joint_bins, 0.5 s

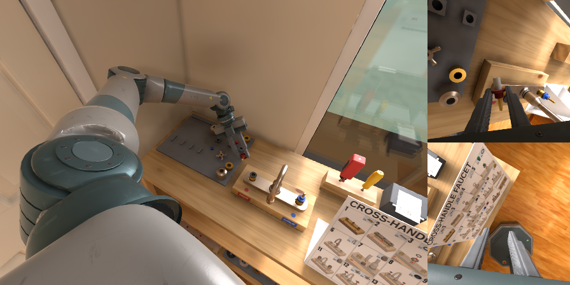R joints 103 58 -95 130 -81 90 -54, 463 -276 407, 0 0 -100, -82 -58 0, 40. L joints 58 63 -85 84 -63 55 -137, 563 364 130, 3 -59 -81, 65 -61 46, 28. Torso joints 871. Base. Head 47 48. Camera 109 59 815, 45 49 -75, 73 -68 0

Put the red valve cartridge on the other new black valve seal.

128 128 128 128 128 128 128 79 108 125 142 108 184 142 135 37 128 128 128 128 128 128
